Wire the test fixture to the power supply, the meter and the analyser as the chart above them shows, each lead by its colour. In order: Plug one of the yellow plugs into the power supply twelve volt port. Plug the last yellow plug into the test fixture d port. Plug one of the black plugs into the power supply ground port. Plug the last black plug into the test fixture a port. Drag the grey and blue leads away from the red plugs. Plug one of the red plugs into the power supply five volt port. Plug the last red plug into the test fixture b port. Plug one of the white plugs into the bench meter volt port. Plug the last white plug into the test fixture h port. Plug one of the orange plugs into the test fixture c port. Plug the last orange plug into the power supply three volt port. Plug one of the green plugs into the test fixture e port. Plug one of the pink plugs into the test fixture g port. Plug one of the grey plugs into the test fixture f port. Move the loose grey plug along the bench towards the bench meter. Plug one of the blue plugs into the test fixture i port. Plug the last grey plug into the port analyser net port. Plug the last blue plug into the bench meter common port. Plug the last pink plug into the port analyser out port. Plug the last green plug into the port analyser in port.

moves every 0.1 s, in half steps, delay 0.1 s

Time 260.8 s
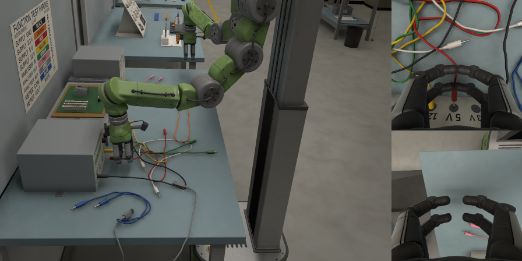C530 R499674747500600500506500400020t518482631i518518630m482518630r482482630e537619680 L449690526511599501508501400000t518506632i518494632m482489631r482504631e515633551

L485502498
L489496499
Lt500487490i500520485m500518488r500482487
Lt500485488i500523482m500521486r500479484
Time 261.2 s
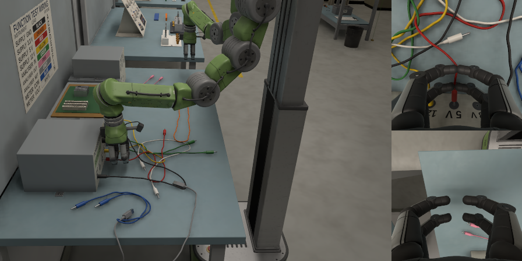C530 R500674747500600500507500400020t518482631i518518630m482518630r482482630e537619680 L447690526511599502508501400000t518506632i518494632m482489631r482504631e513632550

L497496498t500483486i500526479m500524483r500477481
Lt500481484i500528476m500526480r500474478
Lt500479482i500530473m500529477r500472475
L499498497t500479481i500531471m500529476r500472474
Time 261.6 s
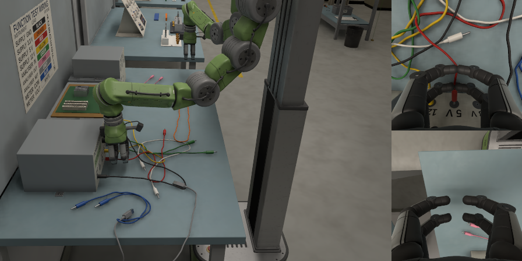C530 R499674747500600500507500400020t518482631i518518630m482518630r482482630e537619680 L446690526511599501508501400000t518506632i518494632m482489631r482504631e512632550

Lt500478480m500530475r500471473
Li500532470
L497496498t500477479i500533469m500531474r500470472
L490496497
L483496497498500499500i500533468
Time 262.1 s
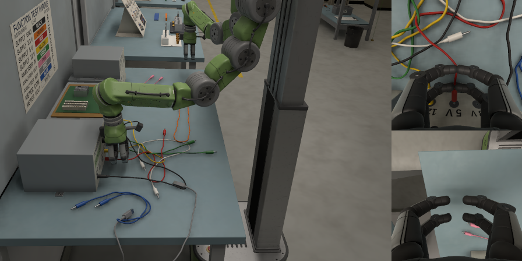C530 R499674747500600500506500400020t518482631i518518630m482518630r482482630e537619680 L446690526511599502508501400000t518505632i518494632m482489631r482504631e512631550

L479496497
L476492498500500500500
L477492496
L484496496i500533469
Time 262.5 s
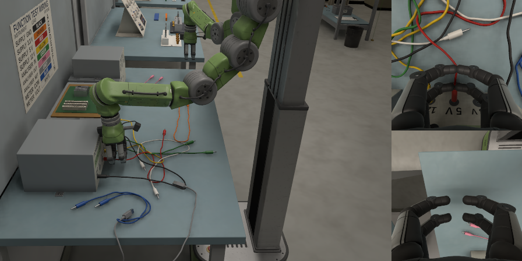C530 R500674747500600500507500400020t518482631i518518630m482518630r482482630e537619680 L444690525512599501508500400000t518505632i518494632m482489631r482504631e508630549

L495498497t500480482i500530473m500528478r500472476
L499496497t500482485i500528477m500525482r500475480
Lt500484487i500525481m500522485r500478483
Lt500486489i500521484m500518488r500481486
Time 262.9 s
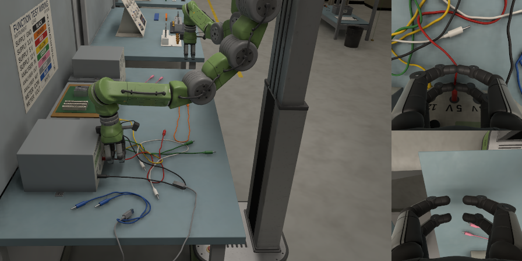C530 R500674747500600500506500400020t518482631i518518630m482518630r482482630e537619680 L444690525512599501508500400000t518505632i518494632m482489631r482504631e509630549

Lt500489491i500518488m500515491r500485490
L497498498t500491493i500514491m500511494r500489493
Lt500494495i500510494m500507497r500493496
Lr500492496
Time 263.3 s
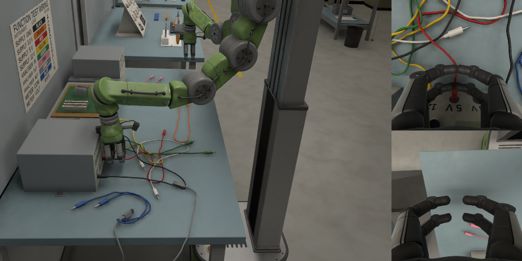C530 R500674747500600500506500400020t518482631i518518630m482518630r482482630e537619680 L444690525512599501508500400000t518506633i518494633m482489631r482505631e509630549

Lt500494495i500509494m500507496r500493496
L501500498t500500496i500502496m500503497r500500497
L507492500t500508498i500492498m500496499r500509499
L517476498499500502500t500511499i500488498m500493499r500513499
L538464501499502506500t500510500i500488500m500493500r500512500
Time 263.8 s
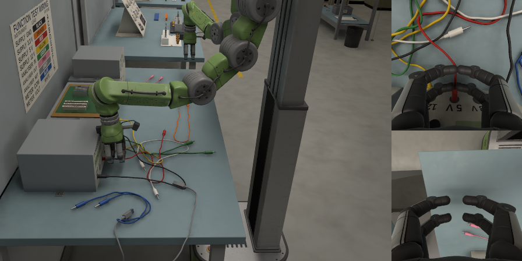C530 R499674747500600500506500400020t518482631i518518630m482518630r482482630e537619680 L444689525511599501508500400003t518510630i518492630m482488630r482509630e511631550

L574462512501508514500
L594462529500524516500r500503501
L586460556499552509500
L564464578501578498500
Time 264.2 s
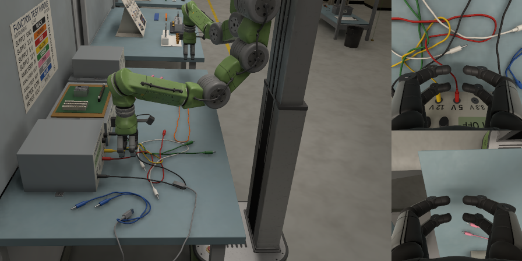C530 R499674747500600500506500400020t518482631i518518630m482518630r482482630e537619680 L458681529502600500496500400020t518518630i518482630m482482630r482518631e530636556

L547476591500590493500
L540488595497594489500
L538496595496594491500
L538502595495592493500
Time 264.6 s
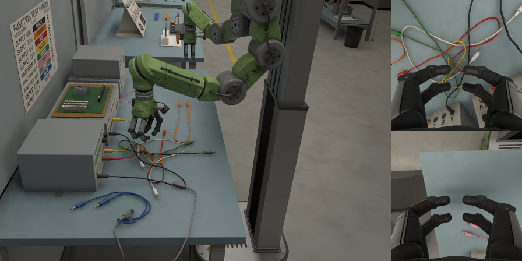C530 R499675747500600500506500400020t518482631i518518630m482518630r482482630e537619680 L468676548505600495437499422020t518518630i518482630m482481630r482519631e540633563

L539508596494592494500
L539522596494590494500
L534544593495584497500
L527560578497570498500
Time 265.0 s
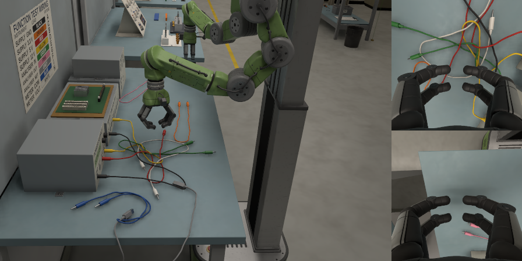C530 R500674747500600500506500400020t518482631i518518630m482518630r482482630e537619680 L475679568503599487403500477020t518518630i518482630m482481630r482519631e549634565

L515560546498544499500
L507548520502518501500
L502526504
L503508499502500501500
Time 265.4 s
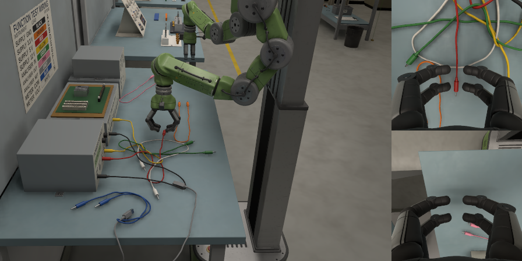C530 R499675747500600500506500400020t518482631i518518630m482518630r482482630e537619680 L478690577500599485400501504020t518518630i518482630m482481630r482519631e552637564

hold
hold
hold
hold
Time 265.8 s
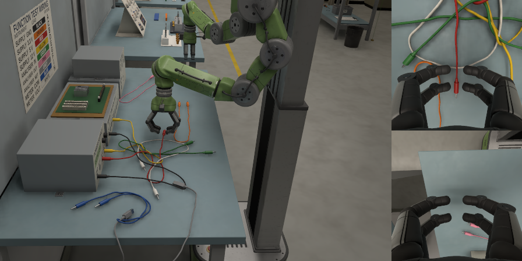C530 R499674747500600500506500400020t518482631i518518630m482518630r482482630e537619680 L478690577500599485400500504020t518518630i518482630m482481630r482519631e552637564

L502500497
hold
L502500497
hold
hold
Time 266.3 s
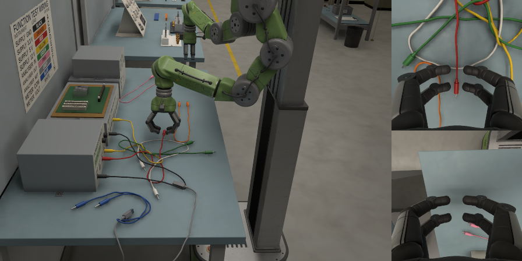C530 R499674747500600500506500400020t518482631i518518630m482518630r482482630e537619680 L478691576500599485400500504020t518518630i518482630m482481630r482519631e552637564

L500514500
L500530500
L502538501500502500500
L502536501
